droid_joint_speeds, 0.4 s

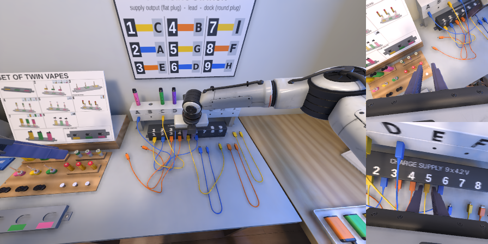R joints 97 17 -111 87 83 -66 72, 545 -57 37, 26 0 -97, 1 -100 0, 26. L joints 108 97 -83 138 -83 82 -158, 363 328 215, 44 -17 -88, -35 -94 1, 26. Torso joints 324. Base. Head -4 42. Camera 153 -5 499, 74 -5 -67, -6 -100 0

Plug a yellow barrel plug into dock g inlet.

[0.13, 0.11, -0.02, 0.17, 0.06, -0.02, 0.03, 0.80, 0.00, 0.00, 0.00, 0.00, 0.00, 0.00, 0.00, 0.80, 0.001, 0.000, 0.000, 0.000, 0.00, 0.00]
